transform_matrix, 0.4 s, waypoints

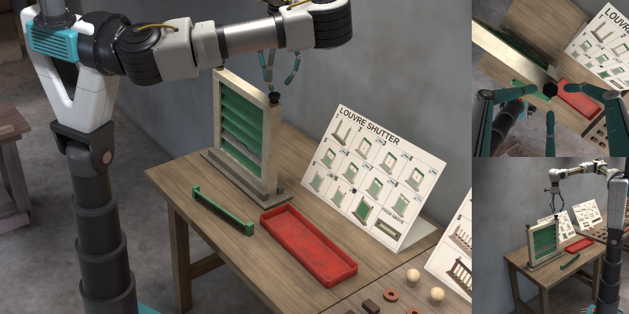R 508 -272 423, 0 0 -100, -30 -95 0, 54, tips 0 -33 200, 29 17 200, -29 17 200. Base. Camera -870 -965 1206, 71 42 -56, 52 -86 0
matrix: 0.952 -0.305 -0.005 0.508 -0.305 -0.952 0.002 -0.272 -0.005 -0.001 -1.000 0.423; gripper: 0.054; thumb: 0.000 -0.033 0.200; index: 0.029 0.017 0.200; middle: -0.029 0.017 0.200
base: 0.000 0.000 0.000

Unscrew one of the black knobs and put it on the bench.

matrix: 0.952 -0.305 -0.005 0.507 -0.305 -0.952 0.002 -0.272 -0.005 0.000 -1.000 0.391; gripper: 0.028; thumb: 0.000 -0.029 0.200; index: 0.026 0.014 0.199; middle: -0.025 0.014 0.199
